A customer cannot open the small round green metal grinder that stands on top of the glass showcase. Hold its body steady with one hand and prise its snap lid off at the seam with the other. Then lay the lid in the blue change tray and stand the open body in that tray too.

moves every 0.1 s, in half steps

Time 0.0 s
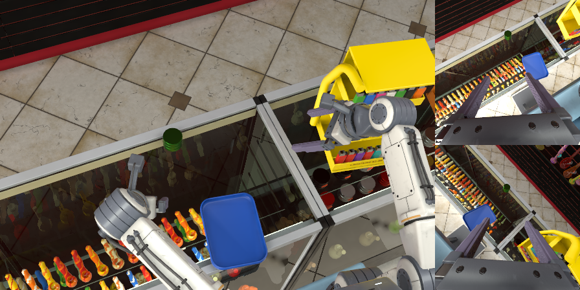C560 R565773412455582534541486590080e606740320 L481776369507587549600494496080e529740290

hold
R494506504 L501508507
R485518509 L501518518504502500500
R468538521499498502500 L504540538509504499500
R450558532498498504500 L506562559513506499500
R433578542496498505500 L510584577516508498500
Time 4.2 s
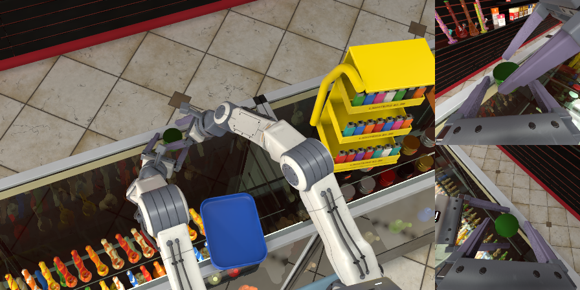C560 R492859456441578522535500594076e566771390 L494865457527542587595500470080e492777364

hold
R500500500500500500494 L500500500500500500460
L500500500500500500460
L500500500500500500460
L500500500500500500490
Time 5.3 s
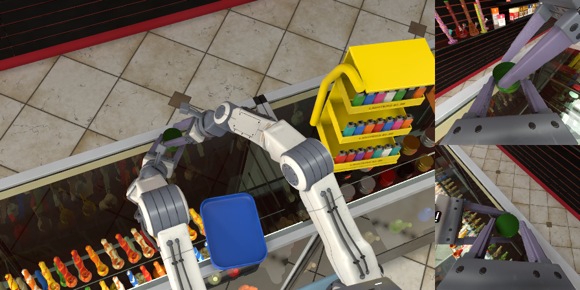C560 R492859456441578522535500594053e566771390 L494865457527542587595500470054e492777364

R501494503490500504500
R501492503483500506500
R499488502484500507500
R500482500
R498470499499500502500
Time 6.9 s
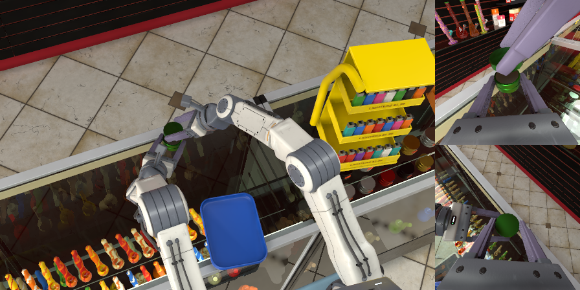C560 R493850455440577521533500594053e568767387 L494865457527542587595500470054e492777364

R557500439501478498500
R574500418501472498500
R587500402498468499500
R594500391498466499500
R597500384498464499500
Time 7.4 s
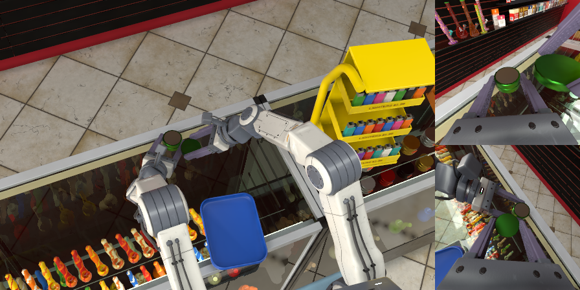C560 R507850440438578511517500599053e577757381 L494865457527542587595500470054e492777364

R596500381500466500500
R595502379498466499500
R593502378498470499500
R589502376498470499500
R589504376498472499500
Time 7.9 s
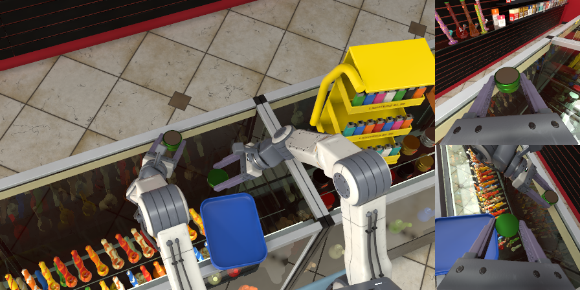C560 R525850417437577498496500600053e587748371 L494865457527542587595500470054e492777364

R585510381499474497500
R572526397499478497500
R556546421499482497500
R536566450 L501504498
R519576473
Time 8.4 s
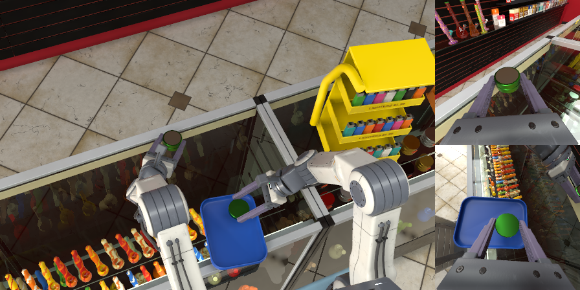C560 R538855398438578489482500598053e592745366 L494865457527542587595500470054e492777364

R509568489500498500500
R503552497
R503532499
hold
hold
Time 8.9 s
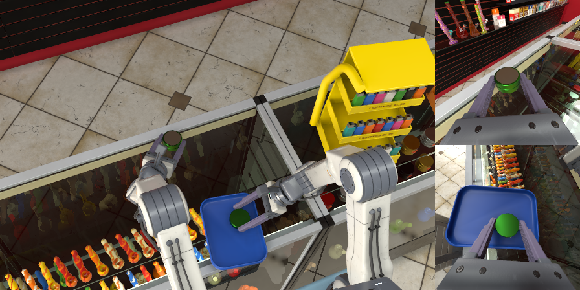C560 R539865397438578488481500598053e590749374 L494865457527542587595500470054e492777364

hold
hold
R500506500500500500517
hold
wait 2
R500496500 L500500500
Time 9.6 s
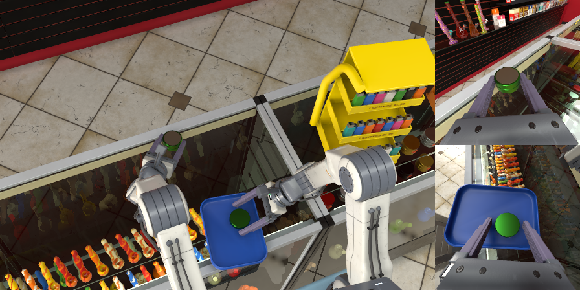C560 R539865397438578488481500598070e589750375 L494865457527542587595500470054e492777364

R506482502 L501490498498504499500
R514462503500500500503 L503474497498510499500
R532434502 L507452492500518500500
R551412497500500500505 L513438484500526500500
R568402491 L526446457500530500500
